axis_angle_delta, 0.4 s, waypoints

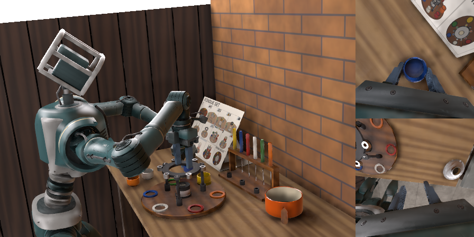R 339 -337 277, -1 -1 -100, 35 -94 0, 46. L 545 188 39, 28 25 -93, 65 -76 0, 56. Base. Camera -104 -1618 803, 31 91 -27, 94 -34 -8

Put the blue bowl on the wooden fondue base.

right position: 0.0 0.0 0.0; rotation: 0.20 0.08 0.98 0.6
left position: -5.7 0.7 4.4; rotation: -0.01 -0.01 -1.00 5.2; gripper: 4.6
base: -0.1 0.0 0.0
